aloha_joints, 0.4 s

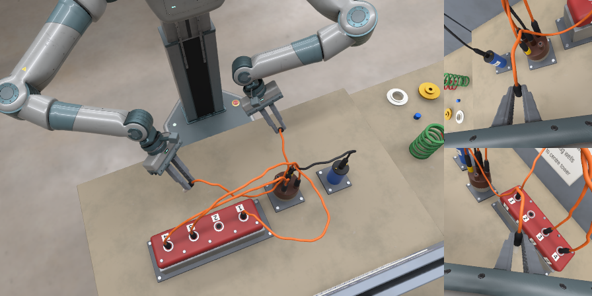R joints 72 55 -89 118 -128 56 25, 631 -217 244, 47 27 -84, 69 -71 16, 17. L joints 81 23 -109 122 -131 101 98, 544 140 216, 44 33 -84, -2 -93 -37, 17. Torso joints 888. Base. Camera 1050 -188 1260, -43 10 -90, 35 93 -7
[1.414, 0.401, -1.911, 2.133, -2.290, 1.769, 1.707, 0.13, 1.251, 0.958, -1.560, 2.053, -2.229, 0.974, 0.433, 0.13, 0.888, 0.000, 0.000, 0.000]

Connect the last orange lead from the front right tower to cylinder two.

[1.428, 0.160, -1.978, 1.874, -2.402, 1.763, 2.194, 0.00, 1.054, 0.912, -1.411, 1.880, -2.505, 0.669, 0.687, 0.00, 0.888, 0.000, 0.000, 0.000]
